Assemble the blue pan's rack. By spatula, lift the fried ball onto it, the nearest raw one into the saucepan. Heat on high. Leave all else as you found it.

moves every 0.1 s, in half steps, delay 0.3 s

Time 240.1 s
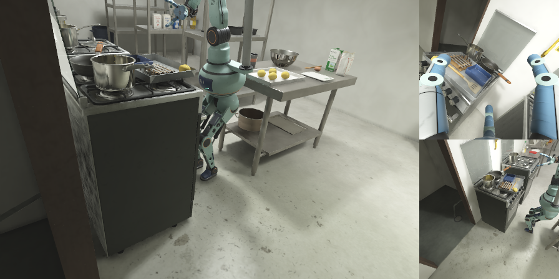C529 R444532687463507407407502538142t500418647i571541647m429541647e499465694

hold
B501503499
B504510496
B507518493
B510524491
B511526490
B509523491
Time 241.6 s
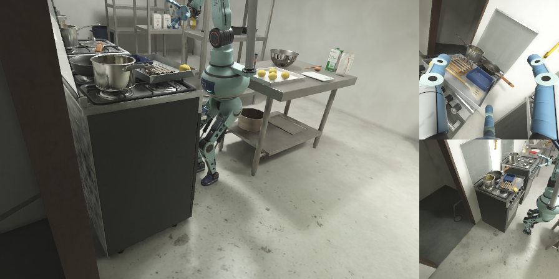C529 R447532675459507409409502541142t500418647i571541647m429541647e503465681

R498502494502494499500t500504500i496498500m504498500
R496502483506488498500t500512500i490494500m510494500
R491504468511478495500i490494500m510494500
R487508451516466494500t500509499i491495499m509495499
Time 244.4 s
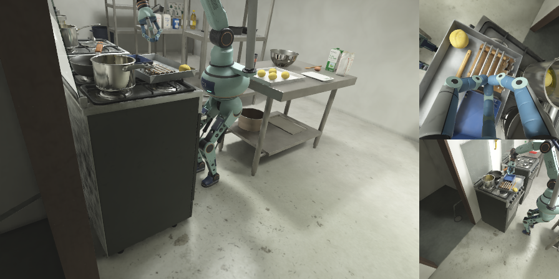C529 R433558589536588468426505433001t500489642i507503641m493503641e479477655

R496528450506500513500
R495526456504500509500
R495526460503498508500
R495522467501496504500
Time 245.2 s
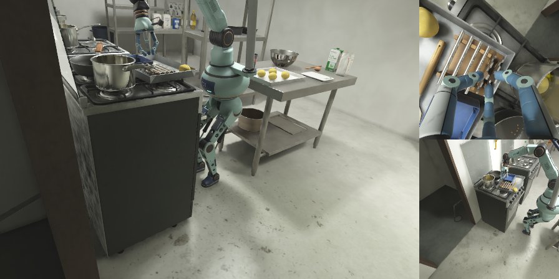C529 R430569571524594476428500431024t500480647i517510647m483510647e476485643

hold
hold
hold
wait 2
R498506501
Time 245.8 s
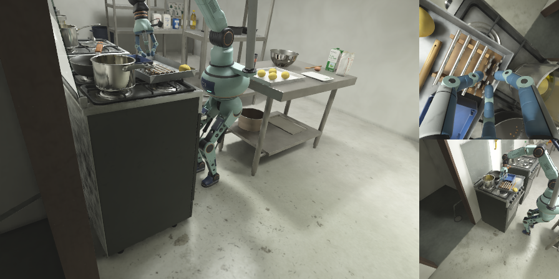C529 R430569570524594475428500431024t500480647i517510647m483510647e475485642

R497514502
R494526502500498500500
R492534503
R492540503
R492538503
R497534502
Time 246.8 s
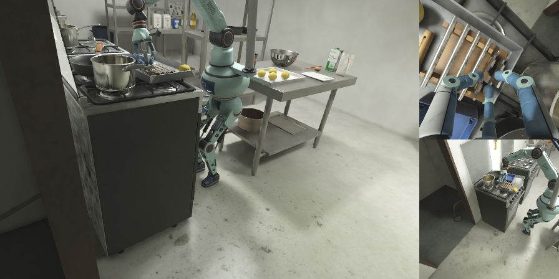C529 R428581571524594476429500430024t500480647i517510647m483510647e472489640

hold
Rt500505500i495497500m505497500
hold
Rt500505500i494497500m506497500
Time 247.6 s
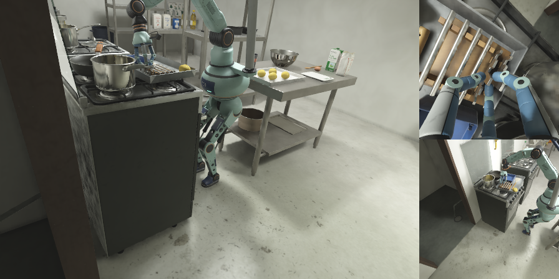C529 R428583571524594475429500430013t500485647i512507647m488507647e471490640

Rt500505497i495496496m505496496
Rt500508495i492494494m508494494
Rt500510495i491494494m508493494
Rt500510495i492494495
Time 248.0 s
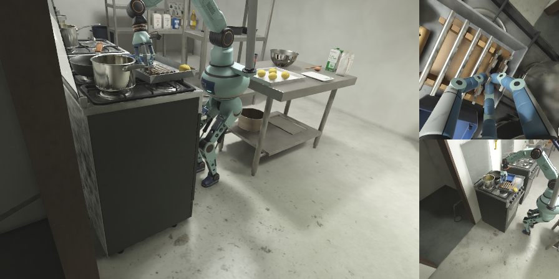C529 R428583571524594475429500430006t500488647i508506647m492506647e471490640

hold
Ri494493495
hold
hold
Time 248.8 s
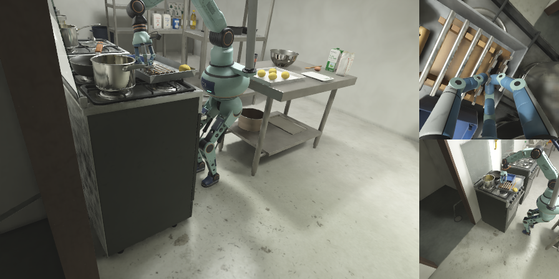C529 R428583571524594475429500430002t500488647i506505645m494505645e472489640

R490442514500506500500
R482448527500514500500
R473462542500526500500
R463480553500540500500i495493496m505492496
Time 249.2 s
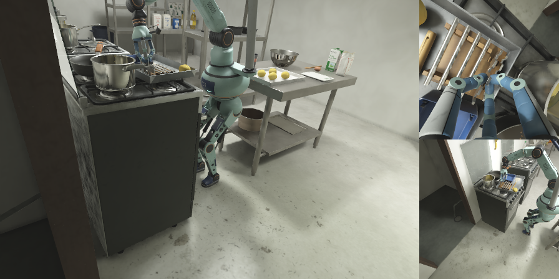C529 R427574571524594475428500430002t500488647i506505645m494505645e474486643

R461494557502548499500
R459498558502552499500
R459500558500554500500
R461500557500554500500i491494495m509494495
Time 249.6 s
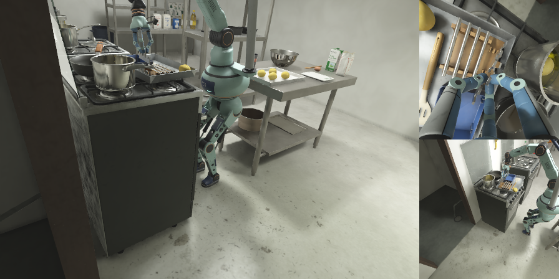C529 R421567581517594470414500449002t500488647i506505645m493505646e476481650

R461500557500552500500
R461500557500552500500
R462500559500554500500
R461498557500554500500
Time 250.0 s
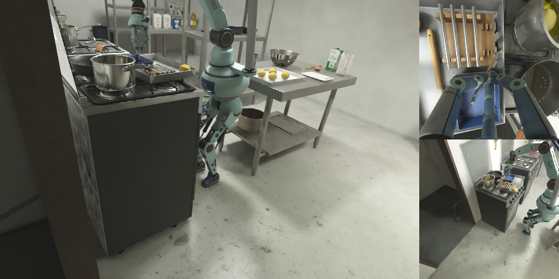C529 R412567593505594466401500486002t500488647i506505645m494505646e479477657

R461500557500554500500
R461500557501552502500
R461500557503554501500
R462502554502552499500
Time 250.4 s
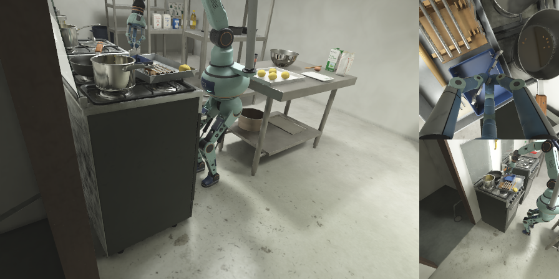C529 R403567606491594466404501527002t500488647i506505646m494505646e481475661

R466506547500546500500
R475512538500536500500
R486514522501520502500
R494514509501508502500
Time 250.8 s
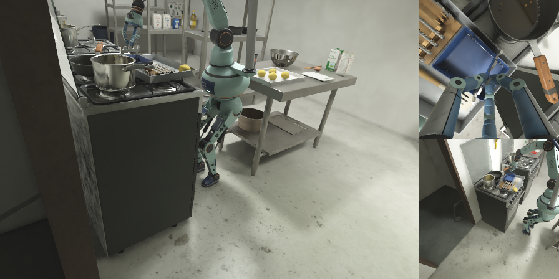C529 R395568618480594473421501561002t500488647i506505646m494505646e481474664

R499508503
hold
R500500500
hold
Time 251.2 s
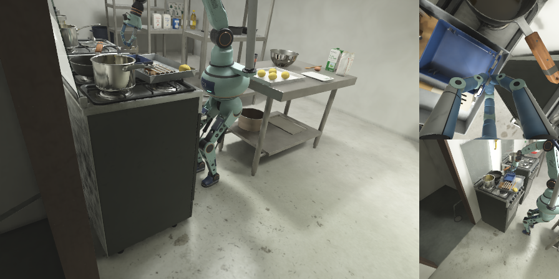C529 R392571622476594476430500571002t500488647i506505646m494505646e481474664

hold
R500500500500502500500
hold
R500500500500500500500
hold
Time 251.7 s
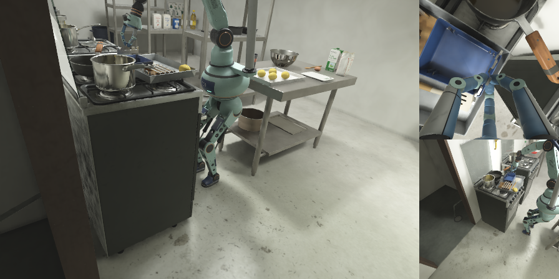C529 R392571622475594476430500572002t500488647i506505646m494505646e481474664

hold
R502500499499500498500
R502502499496498498500
R503506498496496498500
R503510498495496496500
R503516498
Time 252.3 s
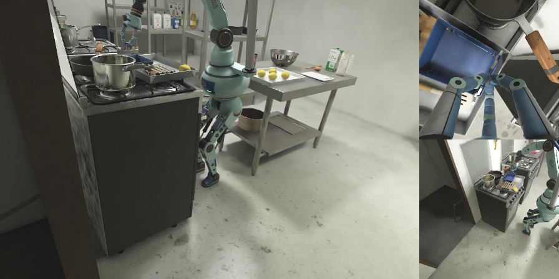C529 R392571622476594475430501572002t500488647i506505646m494505646e480474664

R502522499
R500528500
R500534500
R500538500
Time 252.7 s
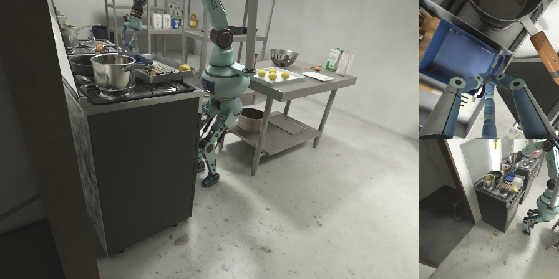C529 R393574621478594472429504570002t500488647i506505646m494505646e479475664

R501536502
R500526500
R500516500
R500508500
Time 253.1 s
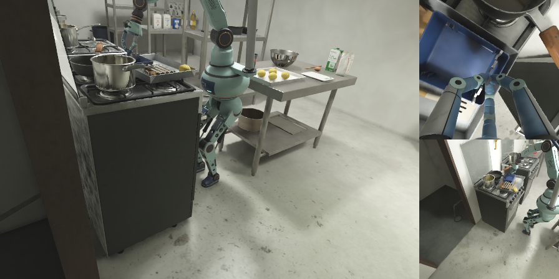C529 R393581621479594472429504570002t500488647i506505646m494505646e476477662

hold
hold
Rt500507497i494495496m506495496
Rt500502499i498498499m502498499
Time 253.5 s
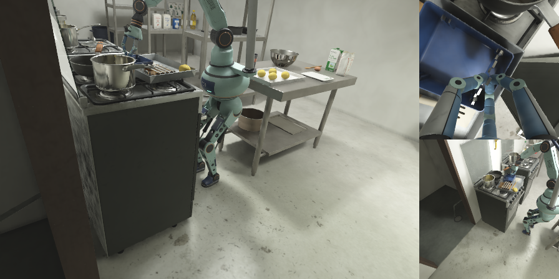C529 R393584621478594472429504570002t500488647i506505646m494505646e475478662

Rt500499500i501501500m499501500
Rt500497500i503502500m497502500
Rt500496500i504502500m496502500
hold
Rt500499499i504502500m496502500
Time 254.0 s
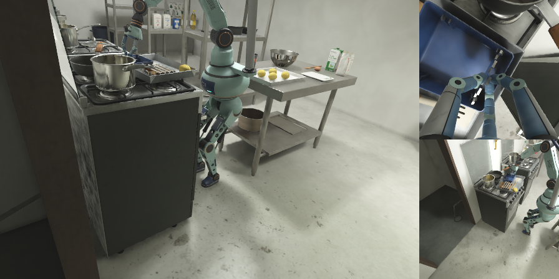C529 R393584621478594472429504570005t500486647i507506646m493506646e475478662

Rm496502500
R500502500
Rm496502501
hold
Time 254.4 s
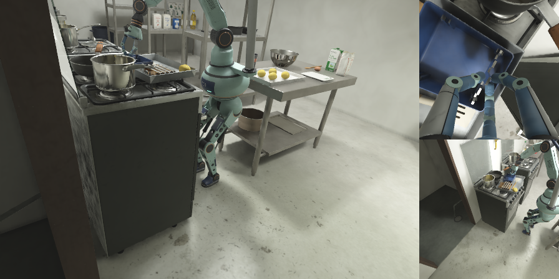C529 R393584621478594472429504570012t500484647i511508646m490507645e475478662

Rm495503502
hold
R501500502t500496500i503502500m491505502
R501492502i504502501m490505503
R500482500i504501501m490505503
R501464497499498498500m492504502
R504452492499494498500m499500500
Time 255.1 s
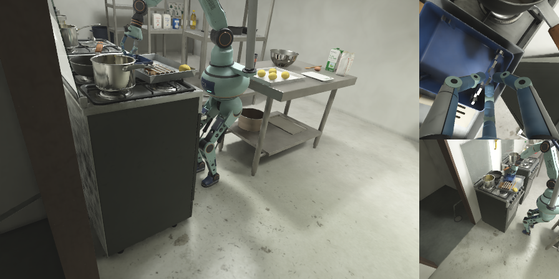C529 R393584621478594472429504570018t500482646i514509646m486509645e475477662

R512456478498482501500m503498499
R519470463499470503500m505498499
R527486451501460502500
R531494441501452502500
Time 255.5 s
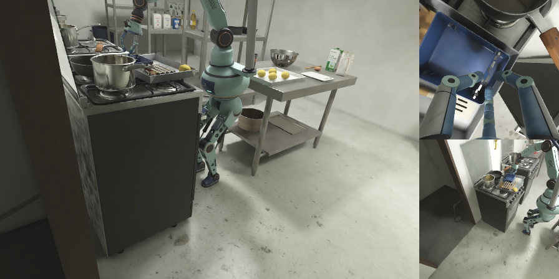C529 R394576620480594471426505567027t500480646i517510647m478512648e479475663

R534498439501450502500m501499500
R533498437501448502500
R535500436498448501500
R535500436498448501500
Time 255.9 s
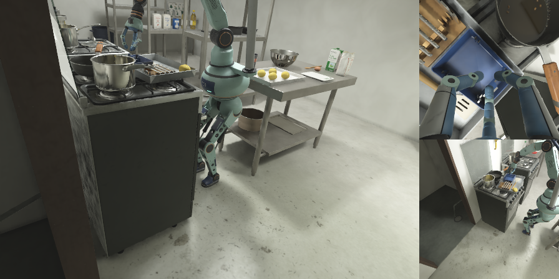C529 R400573609488594467409503541024t500480646i517510647m483511647e478476660

R535500436500448500500
R533498437501448502500
R535498436499448503500
R535498434498448501500
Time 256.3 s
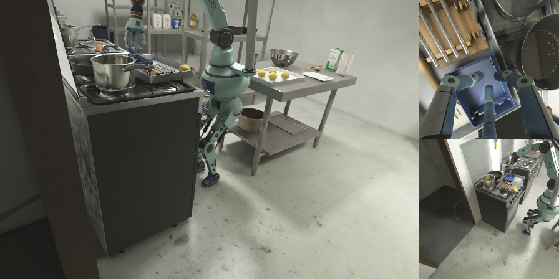C529 R408573595501594465400502503023t500480646i517510647m483510647e476479655

R535500436500450500500
R533500437501450502500
R533500437499452503500
R532500443498456501500
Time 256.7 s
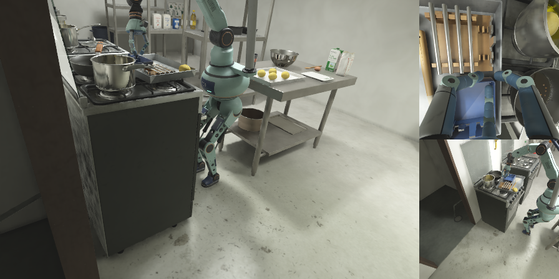C529 R415572581513594468406501465023t500480646i517510647m483510647e473484648

R523498458500468500500
R514498474500480500500
R507500488498490501500
R502500496
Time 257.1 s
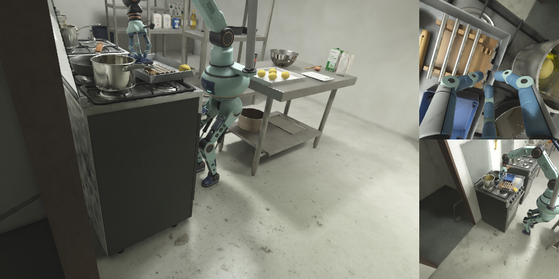C529 R422572569522594474424500435023t500480646i517510647m483510647e471490640

R500500500499498498500
hold
R499500498500500500500
R500500500
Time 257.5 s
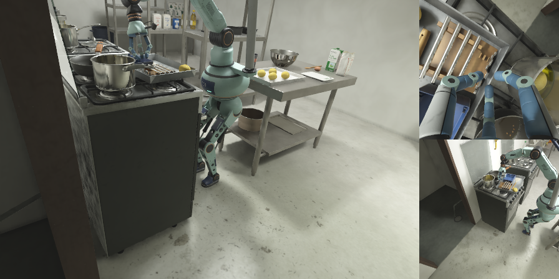C529 R423572566524594476428500430023t500480646i517510647m483510647e470491638

hold
hold
hold
R500508500
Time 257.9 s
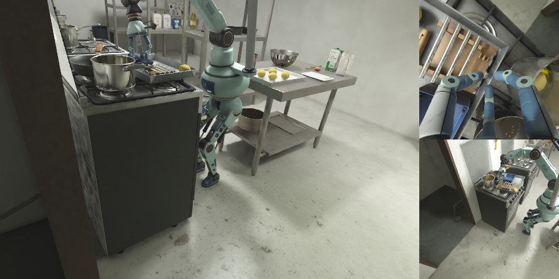C529 R423572566524594476429500430023t500480646i517510647m483510647e470491638

R500516500
R500528500
R500536500
R500540500
R500534500
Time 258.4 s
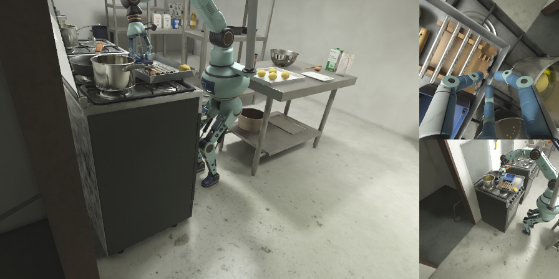C529 R423574566524594476429500430023t500480646i517510647m483510647e470492638

R500522500
R500514500
R500508500500502500500
hold
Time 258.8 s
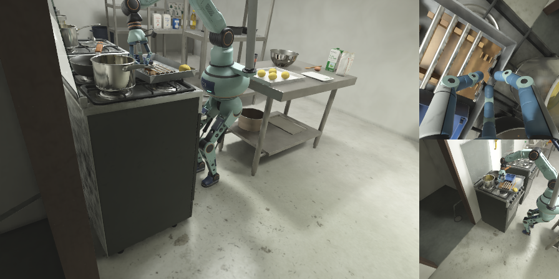C529 R423582566524594476429500430023t500480646i517510647m483510647e468494637

hold
Rt500504501i496497500m505497500
hold
Rt500504500i495497500m505497500
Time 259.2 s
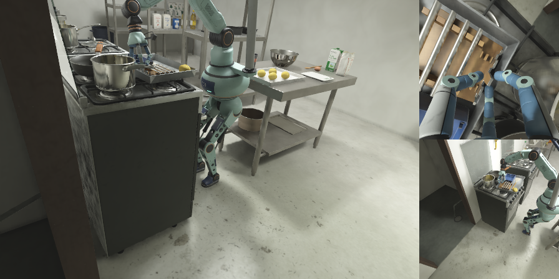C529 R423583566524594475428500430023t500480646i517510647m483510647e468494637

Rt500506500i495498500m505497500
Ri495498500m505497500
Rt500505500i495497500m505497500
Rt500500499i495497499m501499499
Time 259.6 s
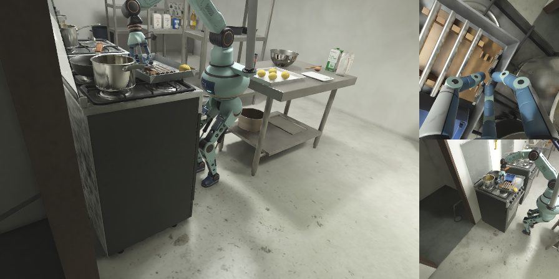C529 R423583566524594475428500430012t500485647i512507647m488507647e468494637

Rt500503498i497498498m504497497
Rt500507496i495496496m507495495
Rt500511495i492494494m510493494
Rt500511495m509493494
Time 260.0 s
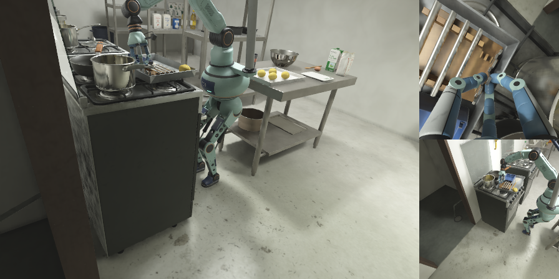C529 R423583566524594475428500430005t500487647i507505647m492506647e468494637

Rm508493495
Rt500509496i493494495
Ri493493495m507492495
hold
R500498500
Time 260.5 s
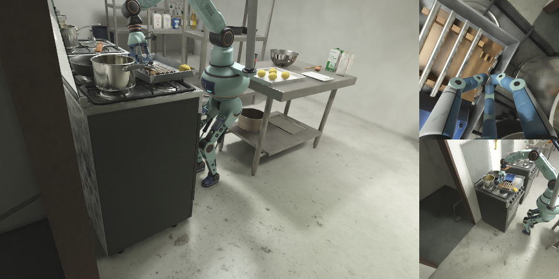C529 R423583566524594475428500430002t500488646i506505646m494505646e468494637

R500490500
R500480500
R501462502
R501448504
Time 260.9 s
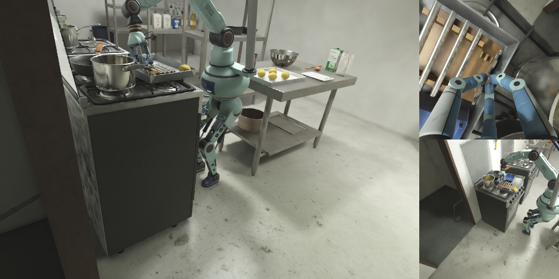C529 R423583566524594475428500430002t500488647i507504646m494505646e468494637

R498442511500506500500t500510495m506492495
R493446519500514500500
R492464527500528500500
R490480535500540500500
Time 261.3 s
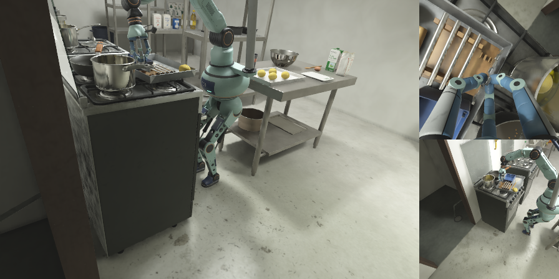C529 R423573567523594475427500432002t500488647i507504646m494504646e471490639

R490492540502548499500i494493495m505492496
R490498540501552497500
R489500538499554498500
R489500538500552500500i491494494m510494494
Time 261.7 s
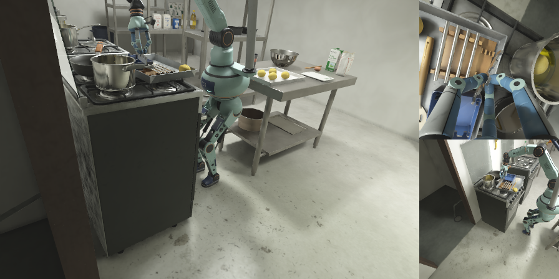C529 R421567574516594470411500454002t500488647i506504646m494504646e475483646

R491500537500552500500
R489500538500554500500
R489500538502552499500
R491500537502552499500
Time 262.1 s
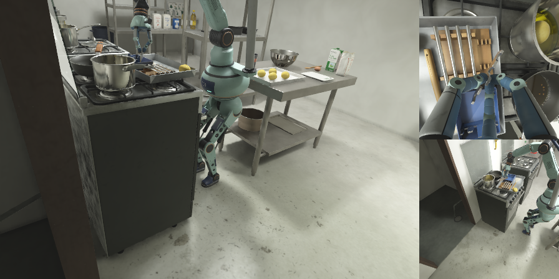C529 R419568582503594465400500493002t500488647i506505645m494505646e481477653

R491500537500552500500
R491500537500554500500
R491500537500552500500
R490502535500552500500
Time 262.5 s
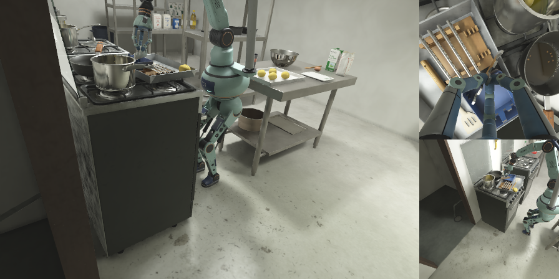C529 R416568591490594467405501532002t500488647i506505645m494505646e486473658

R491508530502546499500
R494512523502534499500
R497514514501522502500
R499512506
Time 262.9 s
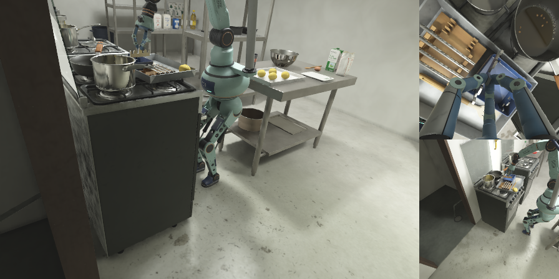C529 R414569598479594473423501564002t500488647i506505645m494505646e490471661

R499508503500502500500
hold
hold
hold
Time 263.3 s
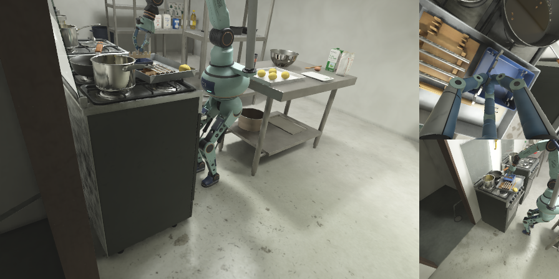C529 R413571600476594476430500572002t500488647i506505645m494505646e490471661

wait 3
R500502500499500498500m509492494
R498504501497498495500
R497508502496498493500
R495512503494498492500
R497518502m509494494
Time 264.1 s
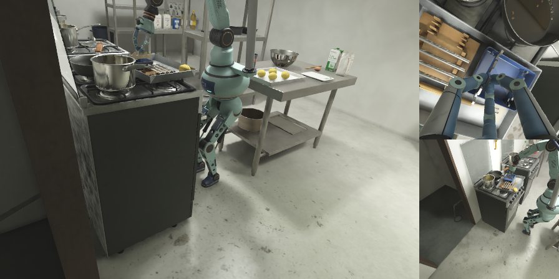C529 R413572600477594475430502571002t500488647i506505645m494505646e490471661

R498524501498498497500
R500530500
R500534500
R500536500
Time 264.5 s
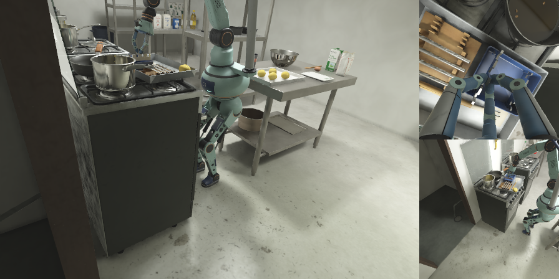C529 R413575601482594472429507570002t500488647i506505645m494505646e487472660

R500534500
R500524500
R500516500
hold
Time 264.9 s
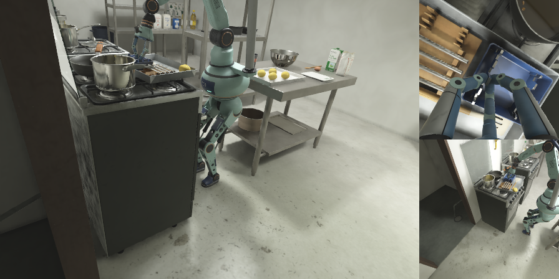C529 R413583601482594471429508570002t500488647i506505645m494505646e484474658

hold
R500502500t500507497i494496496m507495496
Rt500502499i498498499m502498499
Rt500499500i501500500m499500500
Rt500497500i503501500m497502500
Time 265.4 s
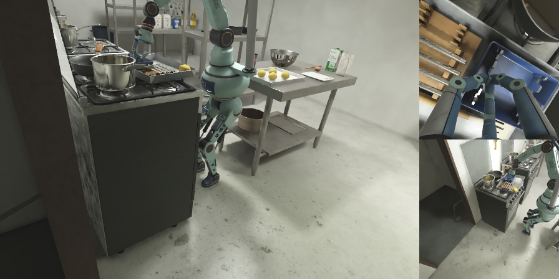C529 R413585601482594471429508570002t500488647i506505645m494505646e483475657

Rt500496500i504502500m496502500
hold
Rt500499500i503502500m496502500
Ri503501501m496501501
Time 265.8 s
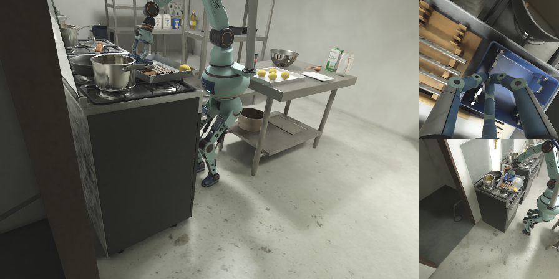C529 R413585601482594471429508570008t500485647i509506645m492506646e483475657

Ri503501501
hold
Rm498501500
hold
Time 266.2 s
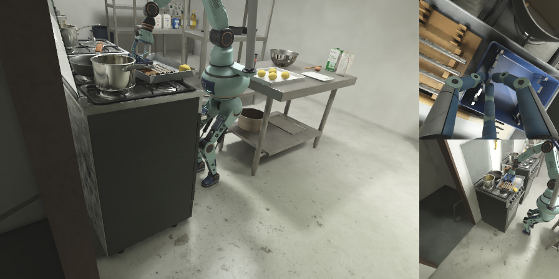C529 R413585601482594471429508570015t500484647i513508646m487508647e483475657

hold
R500490500t500496500i504502500m497502500
R500478500
R503462501501498502500
R506454498501496502500i502501500m498501500
R514458496503486505500
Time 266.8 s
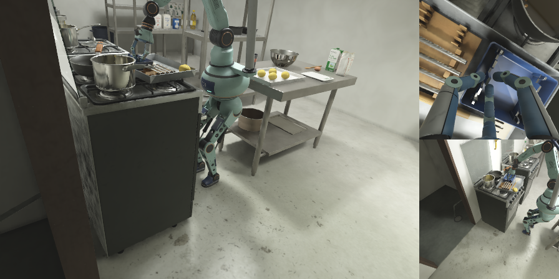C529 R413583601482594471429508570021t500481647i516509646m484510646e484474658

R523474495507476507500
R532488491509466511500
R540498488511460512500
R540502488510458515500
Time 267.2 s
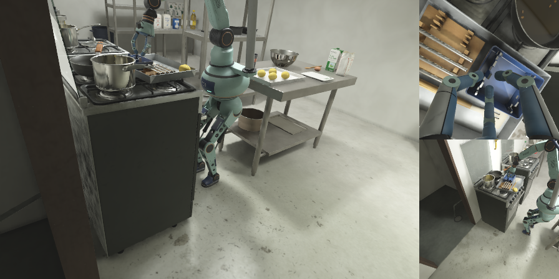C529 R416575600481594472422503563025t500480647i518510646m482511646e489472660

R540504488510458515500
R543504488512456514500
R543502488512456514500
R541504490512456514500
